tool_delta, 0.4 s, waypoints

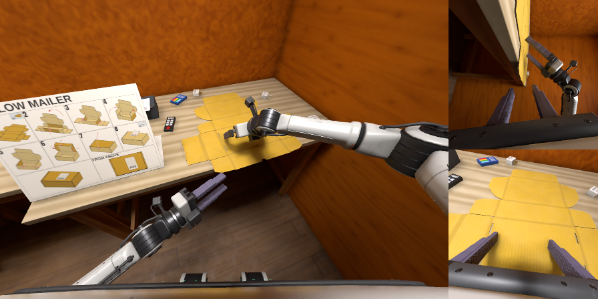R 72 462 512, -22 74 64, 95 0 32, 128. L -8 464 257, 72 9 69, -7 -98 20, 46. Base. Head -1 49. Camera 1282, 0 75 66, 100 0 0

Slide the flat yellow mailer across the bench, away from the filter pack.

R434473447500497500500 L500500500500500500500 B500500500
